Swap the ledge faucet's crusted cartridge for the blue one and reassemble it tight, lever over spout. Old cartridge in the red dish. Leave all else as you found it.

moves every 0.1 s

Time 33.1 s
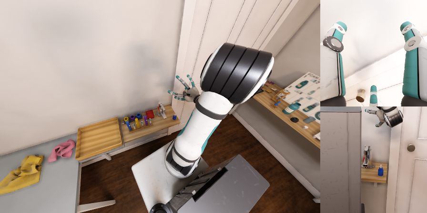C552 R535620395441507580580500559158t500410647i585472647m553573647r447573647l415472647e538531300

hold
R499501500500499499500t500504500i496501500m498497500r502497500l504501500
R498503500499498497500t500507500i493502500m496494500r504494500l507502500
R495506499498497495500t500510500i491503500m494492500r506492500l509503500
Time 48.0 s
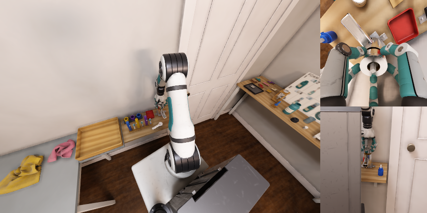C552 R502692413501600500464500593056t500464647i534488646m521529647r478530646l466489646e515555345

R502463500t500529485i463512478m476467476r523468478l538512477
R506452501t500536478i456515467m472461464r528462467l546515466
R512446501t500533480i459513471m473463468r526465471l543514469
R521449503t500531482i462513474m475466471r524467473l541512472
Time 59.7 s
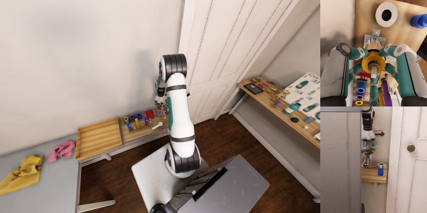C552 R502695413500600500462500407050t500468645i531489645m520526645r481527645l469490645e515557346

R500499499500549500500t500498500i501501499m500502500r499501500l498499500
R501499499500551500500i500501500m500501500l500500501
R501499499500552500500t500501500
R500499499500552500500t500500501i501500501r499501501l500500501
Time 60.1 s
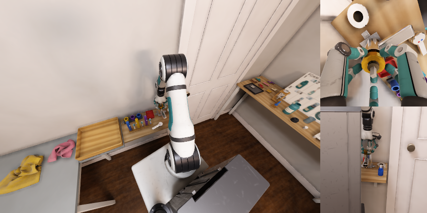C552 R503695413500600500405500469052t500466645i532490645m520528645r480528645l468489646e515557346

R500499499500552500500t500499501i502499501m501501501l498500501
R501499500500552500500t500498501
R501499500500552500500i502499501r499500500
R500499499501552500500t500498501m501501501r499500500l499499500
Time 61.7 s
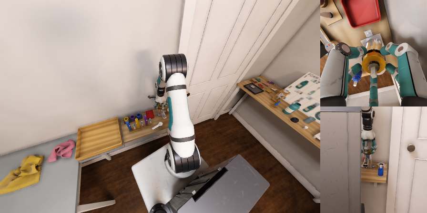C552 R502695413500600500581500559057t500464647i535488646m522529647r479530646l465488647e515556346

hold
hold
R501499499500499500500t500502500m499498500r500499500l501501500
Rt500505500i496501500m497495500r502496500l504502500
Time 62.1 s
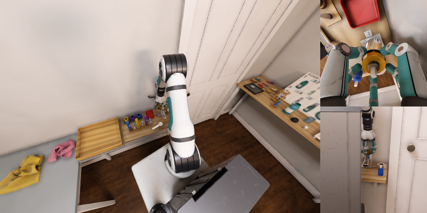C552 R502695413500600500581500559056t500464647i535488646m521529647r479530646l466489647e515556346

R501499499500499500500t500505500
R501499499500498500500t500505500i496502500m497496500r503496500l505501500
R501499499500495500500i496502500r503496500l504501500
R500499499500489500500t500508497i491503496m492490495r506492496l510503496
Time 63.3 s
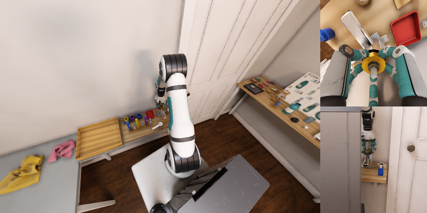C552 R503695413500600500448500585043t500471646i528491645m517524646r482524645l471492645e515556346

R500498500500448499500
R500498499500448500500
R500498499500448500500
R500498499501448500500
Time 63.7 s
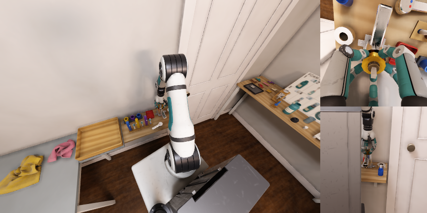C552 R503695413500600500405500533043t500471646i528491645m517524646r482524645l471491645e515557346

R500498499501448500500
R500498499500448500500
R500498499500448500500
R500498499500448500500
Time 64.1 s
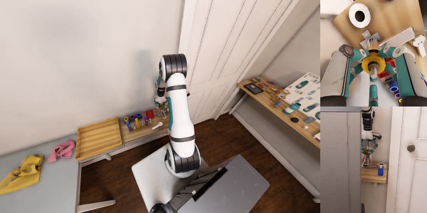C552 R503695413500600500415500447043t500471646i528491645m517524646r482524645l471491645e515557346

R500498499500448500500
R500498499500448500500
R500498499500452500500
R500498498500467500500
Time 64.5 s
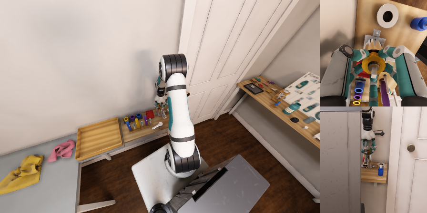C552 R503695413501600500472500404043t500471646i528491645m517524646r482524645l471491645e515557346

R500498498500483501500
hold
R500498499500499500500
hold
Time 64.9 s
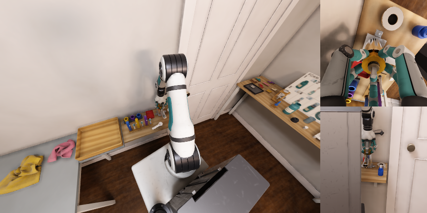C552 R503695413500600501481501402043t500471646i528491645m517524646r482524645l471491645e515556346

hold
Rt500518491i478507488m485478486r516480487l524506487
Rt500505498i493502497m495493497r505494497l508502497
R500498498500501500500t500499500i500500501m500500501r499500500l500500501
R500498499500502500500i501500500m500501500l499500500
R500499499500505500500r499500500
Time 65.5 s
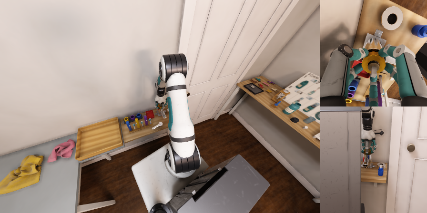C552 R503695413500600501480501402047t500469646i530490646m519525647r481525646l470491646e515556346

R500499499500511500500t500500499m500501499r500501500l500500499
R501499499500527501500t500498499i502500499m501502499r498502499l498499499
R501499499500543501500t500497499i503500499m502503499r498503499l497499499
R501499499500550500500t500497500r498502500l497499500
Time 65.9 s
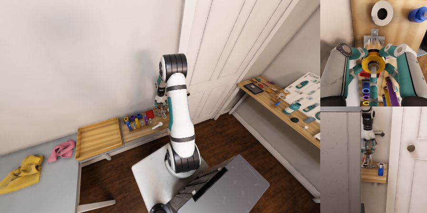C552 R503695413500600500443500418051t500467645i532490645m520527646r480527645l468490645e515556346

R500498499500552500500i502500500m501502500
R500498499500552500500t500498501i501499501r500501501l499499501
R500499499500552500500i501499502m501501501r500501501l499499501
R500499499500552500500r500501501l499499501
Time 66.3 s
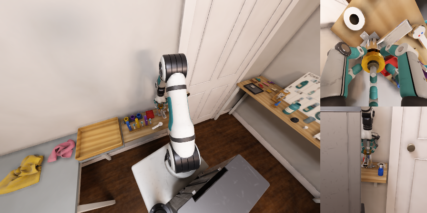C552 R503695413500600500402500482056t500464646i534489646m521529646r479529646l466489646e515556346

R501499500500552500500i501500501
R501499500500552500500i501500500
R501499499500551501500t500499500
R500499499500551501500
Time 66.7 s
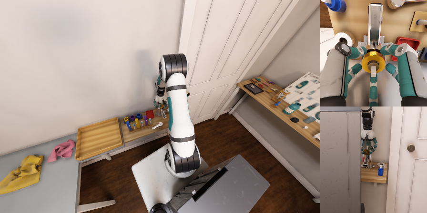C552 R503695413500600500413500549057t500464646i535489647m522529646r479529647l465489646e515556346

R501499499500552500500
R501499499500552500500
R500499499500552500500
R500498500500552500500
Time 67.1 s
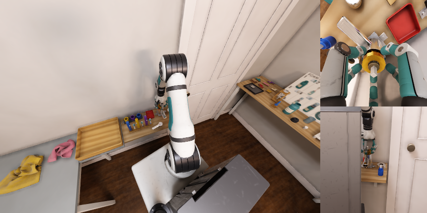C552 R503695413500600500483500598057t500463646i535489647m522529646r479529647l465489647e515556346

R500499500500552500500
R501499499500551500500
R501499499500551500500
R501498499501548500500
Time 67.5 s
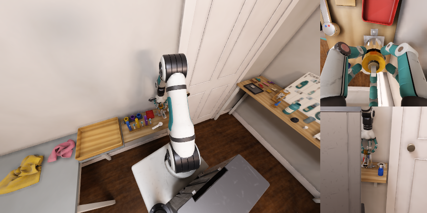C552 R503694413500600500549500587057t500463646i535489647m522529646r479529647l465489647e515556346

R500499499501533500500
R500499499500517500500
R501499499500507500500
hold
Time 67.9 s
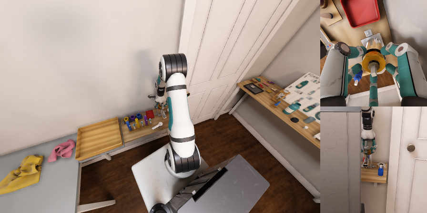C552 R503694413500600500581500559057t500463646i535489647m522529646r479529647l465489647e515556346

hold
hold
R500499500t500503500i497501500m498497500r502497500l503501500
R499499500500499500500t500504500i495501500m497497500r503496500l505501500
Rt500504500m497496500r503496500
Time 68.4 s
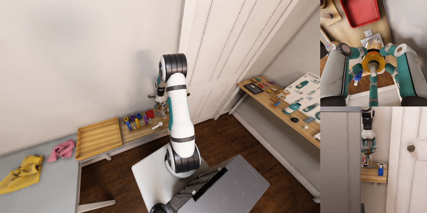C552 R502694413500600500581499559053t500465646i533489647m521528646r480528647l467489647e515556346

R500499499500498500500t500504500i495501500m497496500r503496500l504501500
R501499499500495501500t500503499i495502498m497496498r503495498l505502498
R501499499500489501500t500515493i479507489m487482489r514481488l522508489
R500499499500473500500t500527485i464512475m477469475r524468474l537512475
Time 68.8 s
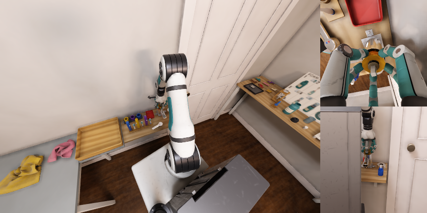C552 R502694413500600500571500570044t500470645i528491645m518525645r482524646l472490646e515556346

R500499499500457500500t500533478i456514464m473462464r528462463l544515464
R500499499500450500500t500534477i455515462m472461462r529461461l546515461
R500499499500448500500t500534476m472461461r530461459l546515460
R500499499500448500500
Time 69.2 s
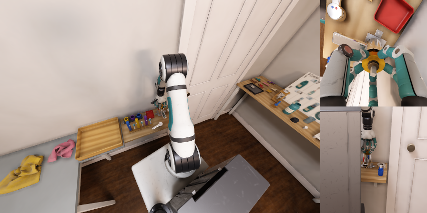C552 R502694413500600500504500600042t500471644i526491644m517524645r481523645l472491645e515556346

R500499499500448500500r531461459
R500499500500448500500l547514460
R500499500500448500500
R500499500500448500500
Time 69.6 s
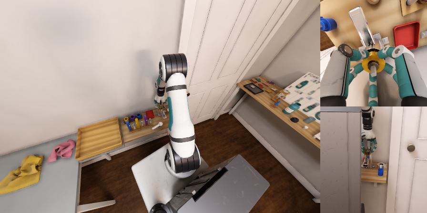C552 R502694413500600500432500573042t500471644i526491644m517523645r481523645l472491645e515556346

R500499500500448500500
R500499500500448500500
R500499500500448500500
R500499500500449500500
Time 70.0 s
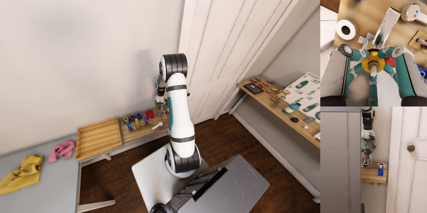C552 R502694413500600500400500503042t500471644i526491644m517523645r482523645l472491645e515556346

R499499500500449500500
R499499500501448500500
R499499500501448500500
R499499499500448500500
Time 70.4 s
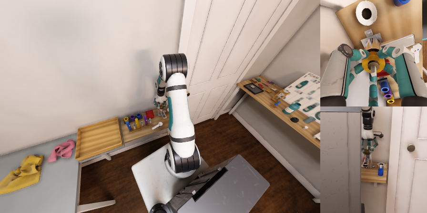C552 R502694413500600500427500432042t500471644i526490644m517523645r482523645l472491645e515556346

R499499499500448500500i457516464m471462461r531462460
R499499499501452500500
R499499499501467500500
R499499499500483500500
